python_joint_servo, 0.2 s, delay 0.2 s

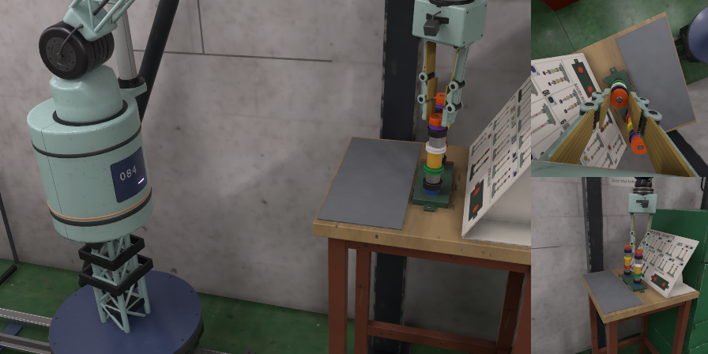R joints -11 43 77 0 61 119, 910 177 1080, -2 0 -100, -95 30 2, 36. Torso joints 144. Base. Camera 1268 -1086 1653, -47 73 -49, 86 51 -5
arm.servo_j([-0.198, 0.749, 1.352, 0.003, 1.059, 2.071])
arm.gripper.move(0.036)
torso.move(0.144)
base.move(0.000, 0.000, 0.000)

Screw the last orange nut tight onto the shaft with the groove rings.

arm.servo_j([-0.200, 0.744, 1.364, -0.003, 1.037, 2.361])
arm.gripper.move(0.029)
